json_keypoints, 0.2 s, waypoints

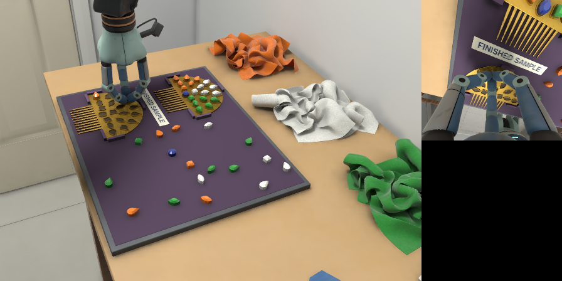R 465 353 835, 0 0 -100, -15 -99 0, 3, tips 0 -9 146, 8 5 146, -8 5 147. Base. Camera 278 -388 1335, 36 69 -63, 90 -43 3
{"arm": {"points": [465.1, 353.3, 954.9, 467.0, 364.8, 834.9, 463.7, 342.1, 834.9], "thumb": [0.0, -9.3, 145.9], "index": [7.7, 5.4, 146.2], "middle": [-8.2, 5.1, 146.9]}, "base": [0.0, 0.0, 0.000]}

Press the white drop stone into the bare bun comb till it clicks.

{"arm": {"points": [465.5, 353.5, 944.3, 467.1, 365.1, 824.3, 463.6, 341.8, 824.3], "thumb": [0.0, -9.5, 146.2], "index": [8.0, 5.0, 146.1], "middle": [-7.4, 4.4, 146.7]}}
